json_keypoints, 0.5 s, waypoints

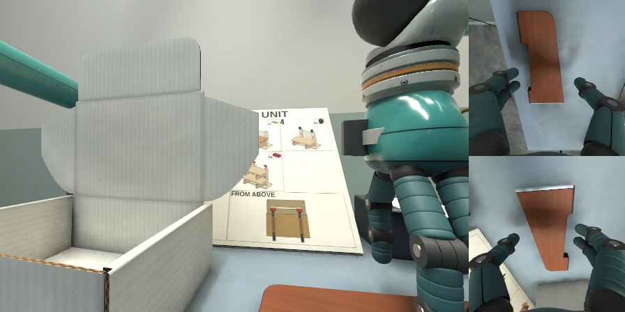R 360 -99 51, -1 0 -100, -99 17 0, 88, tips 0 -54 145, 12 52 147, -12 52 147. L 615 482 63, 0 0 -100, -12 -99 0, 88, tips 0 53 145, 12 -52 147, -12 -52 147. Base. Camera 182 15 150, 99 17 1, 17 -99 0
{"right": {"points": [360.2, -98.4, 170.7, 412.9, -108.1, 50.4, 306.2, -89.9, 50.9], "thumb": [0.0, -53.6, 145.3], "index": [11.5, 51.8, 146.8], "middle": [-11.5, 51.8, 146.8]}, "left": {"points": [614.8, 481.8, 183.4, 607.9, 428.5, 63.2, 621.1, 535.8, 63.5], "thumb": [0.0, 53.3, 145.4], "index": [11.5, -51.9, 147.0], "middle": [-11.5, -51.9, 147.0]}, "base": [0.0, 0.0, 0.000]}

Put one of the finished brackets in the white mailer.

{"right": {"points": [360.3, -98.6, 170.7, 413.2, -108.3, 50.4, 306.1, -90.0, 50.9], "thumb": [0.0, -54.1, 145.3], "index": [11.5, 52.2, 146.8], "middle": [-11.5, 52.2, 146.8]}, "left": {"points": [605.6, 484.3, 132.0, 601.0, 430.8, 11.8, 610.9, 538.5, 12.2], "thumb": [0.0, 53.1, 145.6], "index": [11.5, -52.2, 147.0], "middle": [-11.5, -52.2, 147.0]}, "base": [-0.1, -0.1, 0.000]}
